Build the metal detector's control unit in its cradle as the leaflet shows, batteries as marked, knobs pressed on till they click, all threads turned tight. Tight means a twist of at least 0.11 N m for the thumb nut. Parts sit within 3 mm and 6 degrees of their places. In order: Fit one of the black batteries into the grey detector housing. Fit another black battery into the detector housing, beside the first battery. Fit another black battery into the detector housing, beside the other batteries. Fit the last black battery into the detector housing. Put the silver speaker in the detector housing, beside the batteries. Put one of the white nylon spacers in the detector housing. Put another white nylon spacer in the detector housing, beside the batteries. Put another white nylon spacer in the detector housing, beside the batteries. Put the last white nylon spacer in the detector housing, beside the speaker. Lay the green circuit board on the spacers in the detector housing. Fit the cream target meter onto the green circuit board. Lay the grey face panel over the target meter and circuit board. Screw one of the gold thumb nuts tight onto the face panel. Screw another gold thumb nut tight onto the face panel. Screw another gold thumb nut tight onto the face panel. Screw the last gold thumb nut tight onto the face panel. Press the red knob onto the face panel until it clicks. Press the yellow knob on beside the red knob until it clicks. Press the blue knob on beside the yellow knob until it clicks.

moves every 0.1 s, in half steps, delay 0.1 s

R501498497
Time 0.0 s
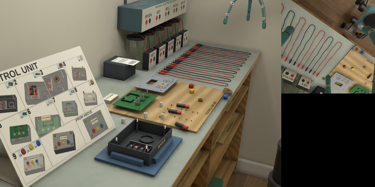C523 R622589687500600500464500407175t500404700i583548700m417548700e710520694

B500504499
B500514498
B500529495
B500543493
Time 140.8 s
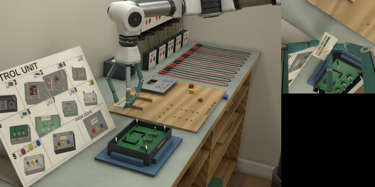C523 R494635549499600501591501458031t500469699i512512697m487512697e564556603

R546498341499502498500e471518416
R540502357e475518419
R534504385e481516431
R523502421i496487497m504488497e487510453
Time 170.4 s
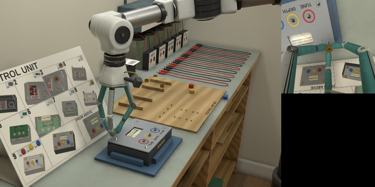C523 R485636503501600500407501462012t500490699i512508699m490507699e552550561

hold
R504500500i484492494
R508502498
R511504499
R514504497
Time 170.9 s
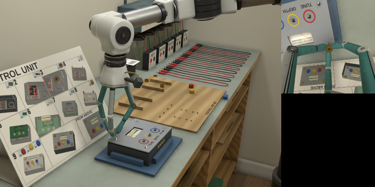C523 R486636503500600500407500462012t500490699i512508699m490507699e552550561

R513506498
R512508496
R507510496
R505512497
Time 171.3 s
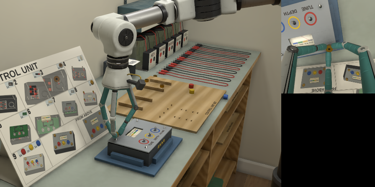C523 R487637503500600500407500462012t500490699i512508699m490507699e553551562

R504512498
R502512499
R502498499
hold
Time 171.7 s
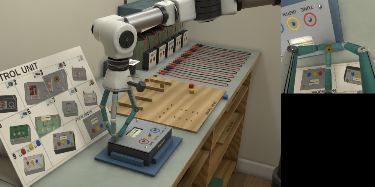C523 R488639502500600500407500462012t500490699i512508699m489507698e553552562

hold
hold
hold
hold
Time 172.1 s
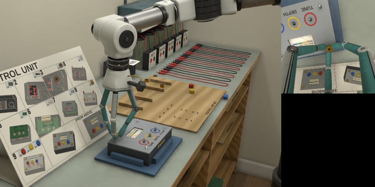C523 R488638502500600500407500462012t500490699i512508699m489507699e553551562

R499502498
R499504498
hold
R500502496
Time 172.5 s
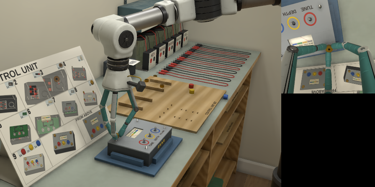C523 R488638502500600500407500462012t500490699i512508699m489507698e553551562

R502502495
hold
R505502497
hold
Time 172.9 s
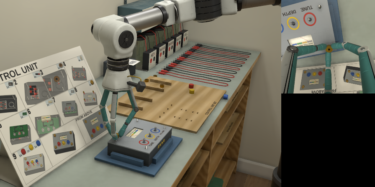C523 R488638502500600500407500462012t500490699i512508699m489507698e553551561

R504502500
R504502503t501507498i486491494m513495496
hold
R501502502
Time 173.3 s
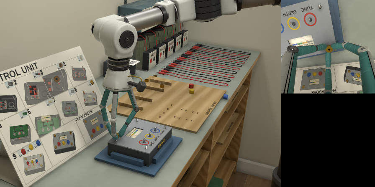C523 R488638502500600500407500462012t500490699i512508699m489507699e553551562

R498502501
R497502499
R501502497
hold
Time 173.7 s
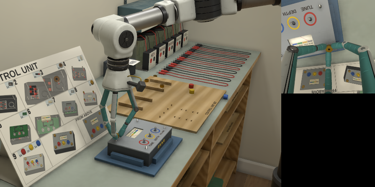C523 R488638503500600500407500462012t500490699i512507699m490507699e553551562

hold
R504488498
R504478498
R504476498
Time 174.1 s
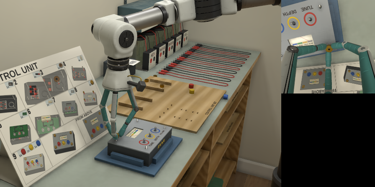C523 R488638502500600500407500462012t500490699i512507699m490507699e553551562

hold
hold
hold
hold
R494498505
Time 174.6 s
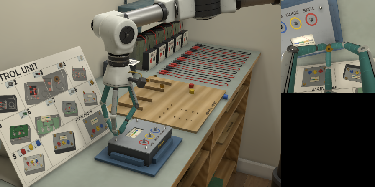C523 R488635502500600500407500462012t500490699i512507699m490507699e552550563

R489496510
R489496510499500503500
hold
hold
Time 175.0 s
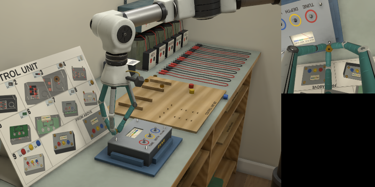C523 R486635504500600500407500462012t500490699i512507699m490507699e552550562

hold
hold
R503500496
R506502495
R509506491t501508497i485493494m512495496
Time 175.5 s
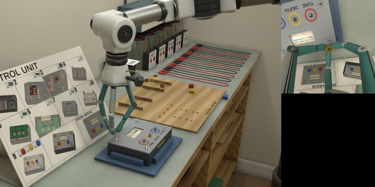C523 R486635504499600500407499462012t500490699i512507699m490507699e552550563

R511508490
R509508491
R507508492
R506510495
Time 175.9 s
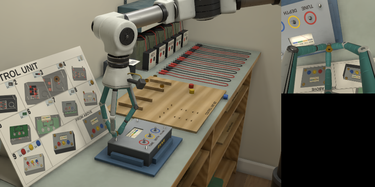C523 R487637502499600500407499462012t500490699i512508699m489507699e553551563

R504512496
R504514498
R502512499
R502512499
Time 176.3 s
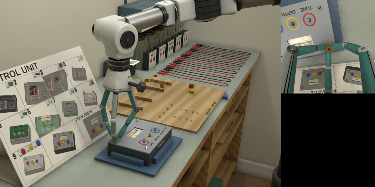C523 R488639502499600500407499462012t500490699i512508699m489507699e553551562

hold
hold
hold
R501500497499548498500t501509497i481490493m513495495
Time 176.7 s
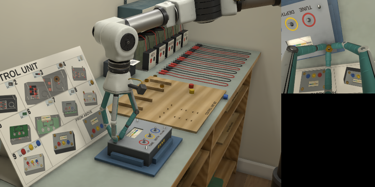C523 R488640502499600500407499462012t500490699i512508699m490507699e553552562

R501500497499598498500t501510496i480490492m515494494
R501500497499638498500t501510496
R501500497500654500500t501511496i481492492
R500498496500658500500t501511497i481492493
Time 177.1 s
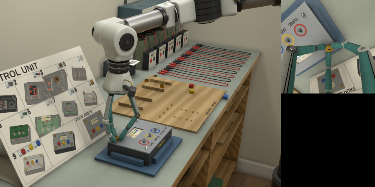C523 R488640502500600500401500512011t500489699i512507699m490507698e553553562

R498498496500660500500t501511497
R499500498500660500500t501511496i480491492
R497500499502660499500
R498500501502660499500
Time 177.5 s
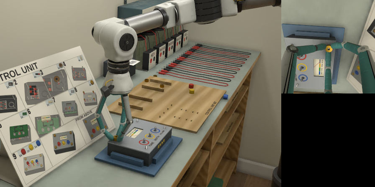C523 R488640501500600499446501584011t500489699i512507698m490506698e553553561

R498500501502662499500t501511497i481492493m514493495
R499500503501662502500
R499500503501662502500
R499500503501660502500t501511496i481491492
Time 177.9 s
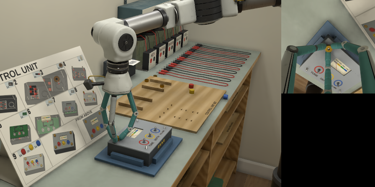C523 R488640501500600500532500595011t500489699i512507698m489506699e553553560

R501500502500660500500
R502500504500660500500e502514499
R502500504500660500500
R504500503502660499500
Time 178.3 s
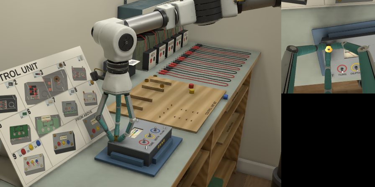C523 R487640501500600500594500535011t500489699i511507698m489506699e553554561

R504500503502662499500
R503500501500662500500
R504500500500660500500
R504500498500660500500t501511496i483491493m516495494
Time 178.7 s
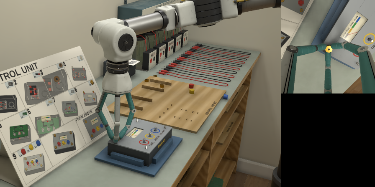C523 R487640502500600500586500449011t500490699i511507698m489506699e554555561

R504500498500660500500
R504500498500660500500
R504500498500660500500
R503500496500660500500t501510497m514493495
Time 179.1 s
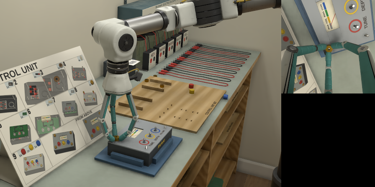C523 R487640502500600500515500401011t500490699i512507698m490507699e554556561

R503500496500652500500
R503500496500612500500
Rt501511497i481492493
R502500495498526501500t501511497
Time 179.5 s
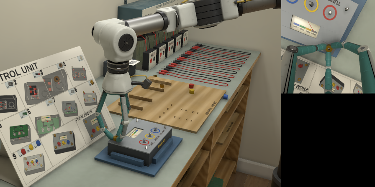C523 R487640502500600501442500418011t500489699i513506698m490506698e554557561

Rt501511496
hold
R500500496
R500498496500472500500t501505499i490496497m507497498
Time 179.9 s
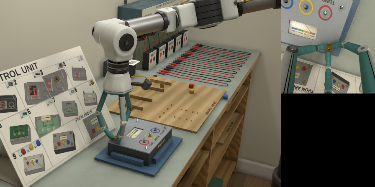C523 R487640502500600500437500423011t500489699i512507698m490506698e554557561

R500498496500424500500t500500501i500499500m500500501
R500496496500380500500t500499500i501500500m499501500
R500498496500354500500t500499500i501500500m499502500
R503498496500344500500t500498499i502501499m499502499
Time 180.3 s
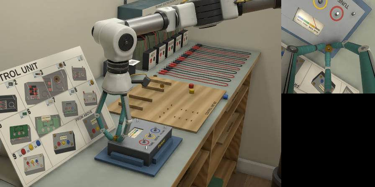C523 R487640502500600500473500404015t500487700i514508699m488507699e554557561

R503498496500340500500t500498499m498501499
R501496497500338500500t500497500i502501500m498501500
R502498499500338500500t500496500
R502498499501338502500i500500501m498501501
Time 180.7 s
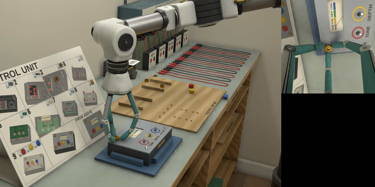C523 R487640502500600500558500418021t500484699i516509698m486508699e554555561

R504498498500338500500t500498500i500500501
R502498499500340500500
R502498499500340500500i500501500m499500500
R502498499500340500500
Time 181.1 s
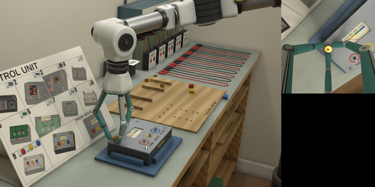C523 R487640502500600500600500494024t500481699i516509699m485509699e553554561

R502498499500338500500
R502498499500338500500
R502498499500338500500
R502498499498338501500
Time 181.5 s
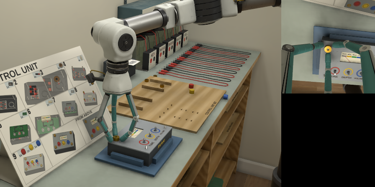C523 R487640502500600500567500574024t500481699i516509699m484509699e553553561

R502498499498340501500
R502500499500340500500
R502500499500340500500
R504500498500338500500
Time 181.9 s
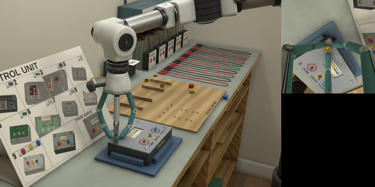C523 R487640502500600500474500597024t500481699i516509699m484509699e553553561

R502498499500338500500
R502498499500338500500m499501500
R502498499500338500500
R502498499500338500500t500504500i497498500m504498500
